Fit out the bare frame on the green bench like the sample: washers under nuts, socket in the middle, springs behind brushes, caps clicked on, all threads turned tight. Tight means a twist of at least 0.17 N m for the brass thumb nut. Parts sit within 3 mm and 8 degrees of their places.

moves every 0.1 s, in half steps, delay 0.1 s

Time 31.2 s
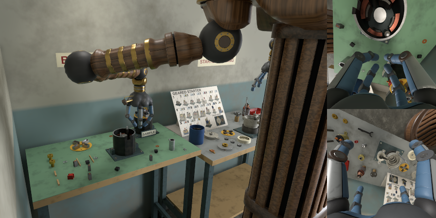C518 R677579618500600500402500483195t500390679i609500679m500609679r391500679e738544541 L472614536501600500401501484028t500524679i524500679m500476679r476500679e438528437

L416496581519526511500e502490528
L416502581528542519500e499488512
L416506576532550527500
L428510567530548528500
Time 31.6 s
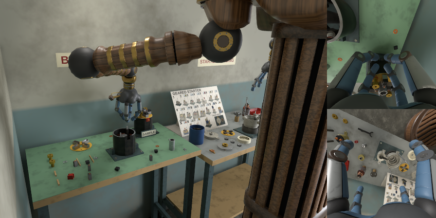C518 R677579618500600500402500483195t500390679i609500679m500609679r391500679e738544541 L454613555493599515401492507028t500524679i524500679m500476679r476500679e438525443

L440514556525540524500
L460522538518524517500
L478526519509510508500
L492522504
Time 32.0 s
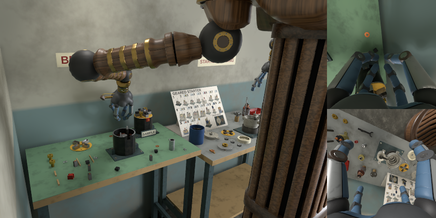C518 R677579618500600500402500483195t500390679i609500679m500609679r391500679e739544541 L442617567485594531407476528028t500524679i524500679m500476679r476500679e438527444

L498514499503500502500
L502506497
hold
hold
